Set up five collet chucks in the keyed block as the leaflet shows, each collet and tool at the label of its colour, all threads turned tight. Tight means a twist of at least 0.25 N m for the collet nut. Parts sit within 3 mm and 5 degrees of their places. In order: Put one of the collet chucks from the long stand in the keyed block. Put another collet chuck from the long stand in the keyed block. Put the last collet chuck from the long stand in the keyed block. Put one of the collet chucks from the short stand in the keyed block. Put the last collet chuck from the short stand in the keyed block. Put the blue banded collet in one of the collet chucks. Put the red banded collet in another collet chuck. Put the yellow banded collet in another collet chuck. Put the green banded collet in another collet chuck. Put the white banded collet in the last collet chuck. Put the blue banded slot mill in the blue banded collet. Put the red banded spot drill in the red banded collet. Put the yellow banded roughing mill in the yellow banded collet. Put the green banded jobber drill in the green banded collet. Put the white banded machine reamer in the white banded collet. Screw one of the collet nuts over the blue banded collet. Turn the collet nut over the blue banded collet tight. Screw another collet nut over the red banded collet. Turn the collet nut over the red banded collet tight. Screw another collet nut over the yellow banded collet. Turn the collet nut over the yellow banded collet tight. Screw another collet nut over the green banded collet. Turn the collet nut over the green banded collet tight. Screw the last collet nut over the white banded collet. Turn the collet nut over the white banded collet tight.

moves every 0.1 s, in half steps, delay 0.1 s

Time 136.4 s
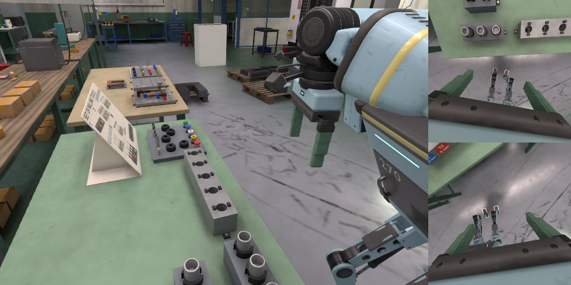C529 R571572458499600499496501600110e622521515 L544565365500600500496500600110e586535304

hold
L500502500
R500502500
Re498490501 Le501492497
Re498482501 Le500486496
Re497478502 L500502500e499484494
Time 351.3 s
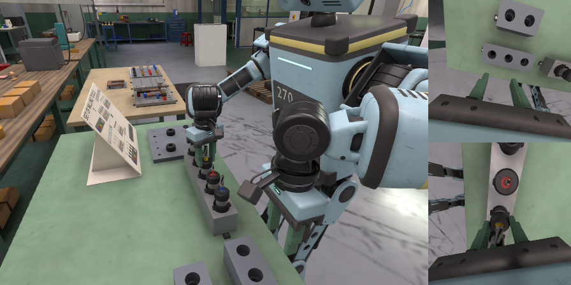C529 R493613424500600498419499441041e493588497 L528593332500600500469500595046e603535313

hold
hold
R500500500500500500500
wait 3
R500500500500498500511
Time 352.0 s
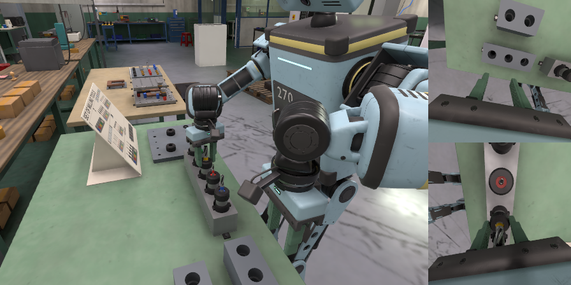C529 R493613424499600498417499445041e493589497 L528593332500600500469500595046e603535313

hold
R500500500500500500500
hold
R500500500500482500500e487480505
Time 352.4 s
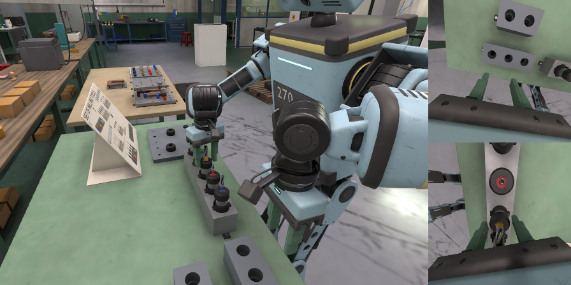C529 R493613424500600498417499444052e493589497 L528593332500600500469500595046e603535313

R500498500499438498500e456432520
R498498501499404498500e441390529
R497500502498394497500e453396522
R498498501498392497500
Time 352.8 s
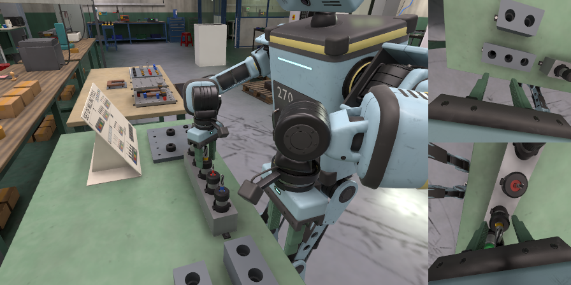C529 R493613424500600499447499415052e485575500 L528593332500600500469500595046e603535313

R501500502498390497500
R500498500499390498500
R500500500499390498500
R500500500499390498500
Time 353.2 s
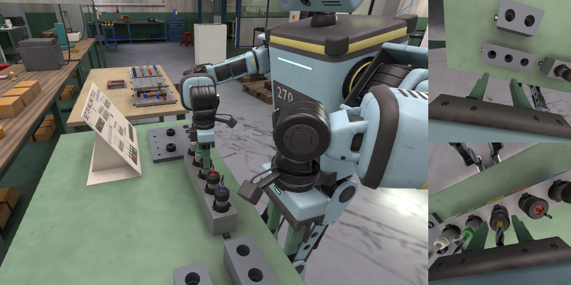C529 R493613424502600499527499404052e482566501 L528593332500600500469500595046e603535313

R500500500499392498500
R500500500497392499500
R498500501497390499500
R498500501499390498500
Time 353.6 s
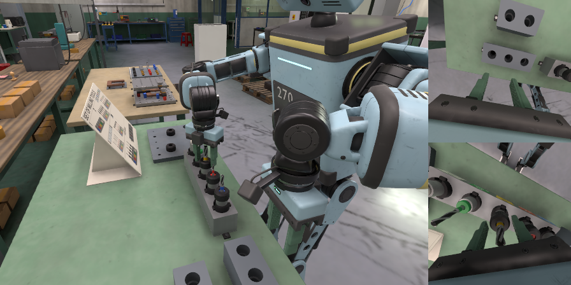C529 R493613424502600501590499456052e481563501 L528593332500600500469500595046e603535313

R500498500499390498500
R500498500499390498500
R500500500499392498500
R500500500499392498500
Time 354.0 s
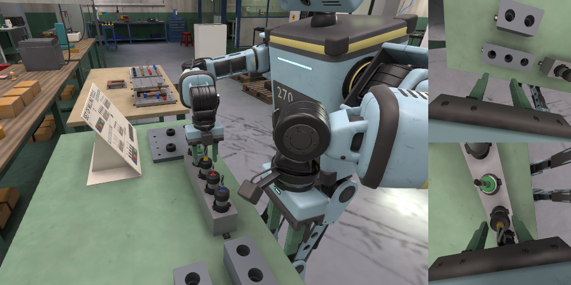C529 R493613424501600502592498538052e480560500 L528593332500600500469500595046e603535313

R500500500499390498500
R500500500499390498500
R500500500497390499500
R497500499497390499500
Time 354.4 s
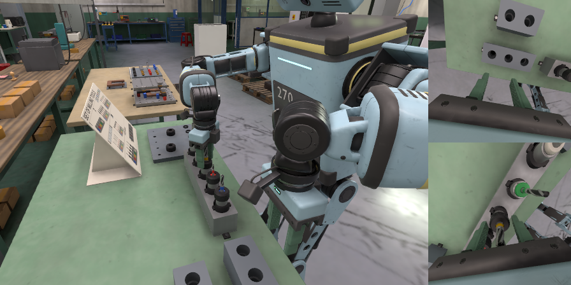C529 R493613424500600502534498594052e480557500 L528593332500600500469500595046e603535313

R498500501499390498500
R500500500499390498500
R500500500499392498500
R500500500500392500500
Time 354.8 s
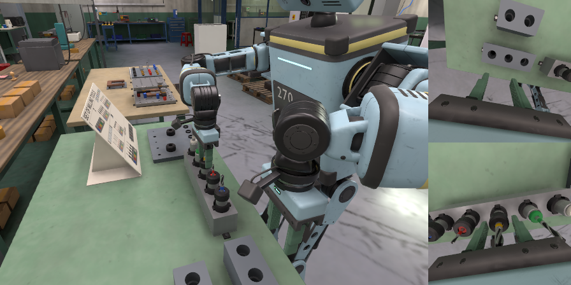C529 R493613424499600501461499592052e480555501 L528593332500600500469500595046e603535313

R500500500500390500500
R502500499499408498460
R500500500499452498460
R499500498500486500460
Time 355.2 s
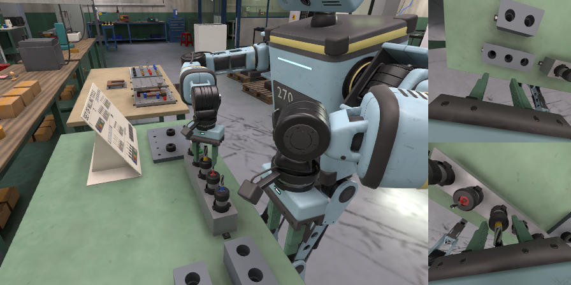C529 R493613424499600500404499528048e479553501 L528593332500600500469500595046e603535313

R497500499500498500490
R497500499500518500490
R497502499499564498490
R498502501497600499500
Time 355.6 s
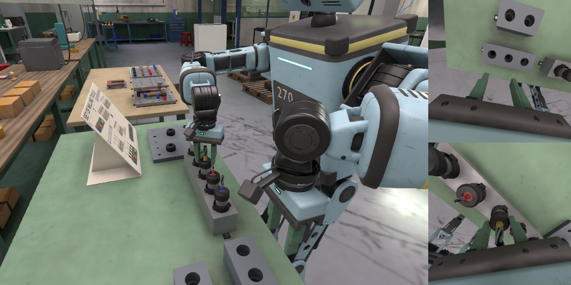C529 R493613424500600500404500527041e479554501 L528593332500600500469500595046e603535313

R498502501498614501500
R499502498500616500500
R499502498499616498500
R498502501499614498500
